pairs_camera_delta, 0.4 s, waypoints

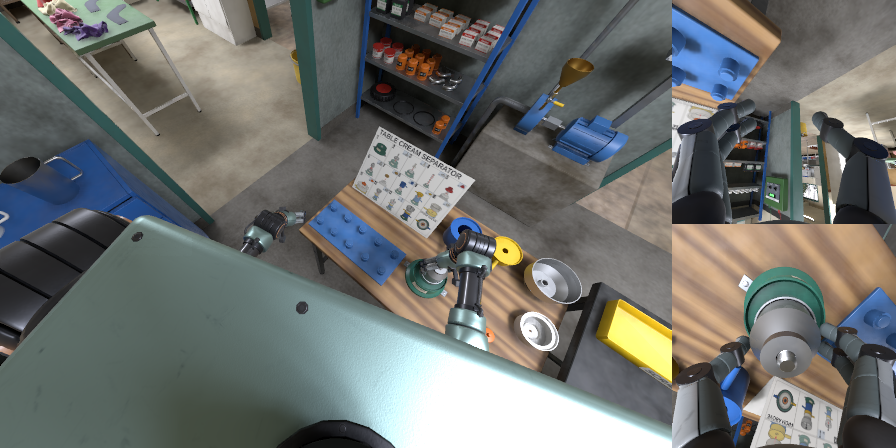R 358 160 792, -1 44 90, -100 -4 1, 75, tips 0 -46 146, 12 47 147, -12 46 147. L -176 -38 880, 7 -17 98, -99 -10 5, 63, tips 0 41 146, 12 -39 147, -12 -39 147. Base. Camera 904, 0 -45 -89

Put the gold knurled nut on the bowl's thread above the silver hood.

R: position x=+0 y=-9 z=-18 grip=+11 thumb thumb_x=+0 thumb_y=-6 thumb_z=+0 index index_x=+0 index_y=+4 index_z=+0 middle middle_x=+0 middle_y=+6 middle_z=+0 | L: position x=+0 y=+0 z=+0 grip=+1 thumb thumb_x=+0 thumb_y=+0 thumb_z=+0 index index_x=+0 index_y=+0 index_z=+0 middle middle_x=+0 middle_y=+0 middle_z=+0 | base forward=+0 left=+0 turn_left=+0.0
